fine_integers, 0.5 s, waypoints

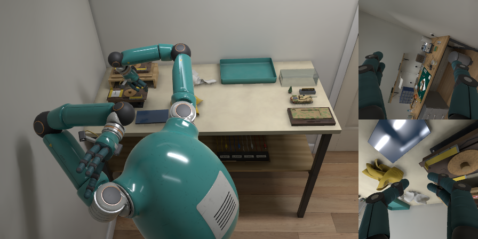R 453 -418 134, -19 -38 -91, 98 -8 -17, 35, tips 0 -27 146, 12 25 147, -12 25 147. L 27 301 473, -24 96 -13, 32 -5 -95, 126, tips 0 75 145, 12 -74 147, -12 -74 147. Camera -477 577 1131, 43 -60 -68, -85 -53 -7
45261,-41799,13431,21175,20259,-6101,3466,0,-2653,14561,1151,2550,14661,-1151,2498,14687,2731,30123,47344,-16355,-4660,-436,12610,0,7514,14544,1151,-7408,14653,-1152,-7408,14653

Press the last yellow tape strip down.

41786,-37526,19543,23791,18111,-2706,6028,0,-3938,14560,1152,3836,14660,-1152,3784,14686,2719,30137,47345,-16354,-4672,-426,12610,0,7515,14543,1151,-7410,14652,-1151,-7410,14652
